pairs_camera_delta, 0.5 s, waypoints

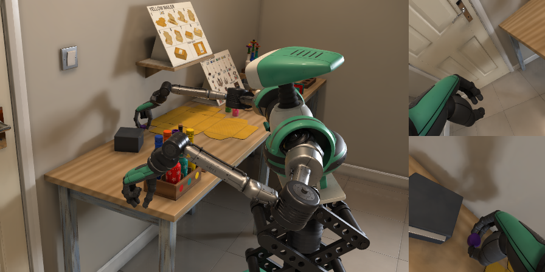R -291 -47 2163, -5 93 37, -95 -16 28, 23, tips 15 28 124, 24 66 126, 6 65 125, -10 40 61, -21 40 55. L -174 182 1242, -5 93 36, 94 17 -30, 13, tips 15 -33 124, 24 -61 125, 6 -61 125, -10 -40 66, -21 -40 59. Base. Camera 822, 5 -93 -36

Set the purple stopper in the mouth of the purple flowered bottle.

R: position x=+66 y=-34 z=-123 rotation rx=+0.2 ry=-6.8 rz=-2.9 grip=-15 thumb thumb_x=+1 thumb_y=+15 thumb_z=-4 index index_x=-1 index_y=-9 index_z=-3 middle middle_x=+0 middle_y=-6 middle_z=-2 ring ring_x=+0 ring_y=+1 ring_z=-4 little little_x=+0 little_y=+1 little_z=-4 | L: position x=+0 y=+0 z=+0 thumb thumb_x=+0 thumb_y=+1 thumb_z=+0 middle middle_x=+0 middle_y=+0 middle_z=+0 ring ring_x=+0 ring_y=+0 ring_z=+0 little little_x=+0 little_y=+0 little_z=+0 | base forward=+0 left=+0 turn_left=+0.0
